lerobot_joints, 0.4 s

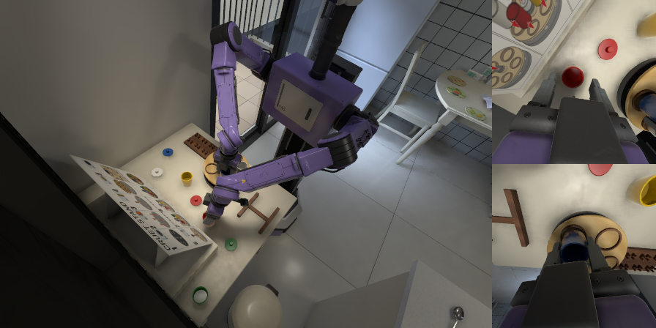R joints 130 5 38 101 -30 -55 50, 464 -42 101, 0 0 -100, 38 -92 0, 48. L joints 111 6 39 68 -26 -53 -6, 624 44 83, 14 -22 -97, -82 -57 1, 65. Torso joints 717. Base. Camera 874 325 885, -51 -35 -79, -69 71 14
{"right_j1.pos": 129.9, "right_j2.pos": 4.7, "right_j3.pos": 38.2, "right_j4.pos": 100.7, "right_j5.pos": -29.9, "right_j6.pos": -55.1, "right_j7.pos": 49.9, "right_grip.pos": 51, "left_j1.pos": 111.4, "left_j2.pos": 6.3, "left_j3.pos": 39.2, "left_j4.pos": 67.9, "left_j5.pos": -25.8, "left_j6.pos": -52.8, "left_j7.pos": -5.9, "left_grip.pos": 69, "t1.pos": 717.5, "forward.pos": 0.0, "left.pos": 0.0, "turn_left.pos": 0.0}

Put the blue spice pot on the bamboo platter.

{"right_j1.pos": 129.8, "right_j2.pos": 4.5, "right_j3.pos": 38.2, "right_j4.pos": 100.7, "right_j5.pos": -30.3, "right_j6.pos": -54.5, "right_j7.pos": 49.9, "right_grip.pos": 41, "left_j1.pos": 110.6, "left_j2.pos": 5.9, "left_j3.pos": 38.9, "left_j4.pos": 67.4, "left_j5.pos": -26.4, "left_j6.pos": -51.8, "left_j7.pos": -6.0, "left_grip.pos": 69, "t1.pos": 717.5, "forward.pos": 0.0, "left.pos": 0.0, "turn_left.pos": 0.0}
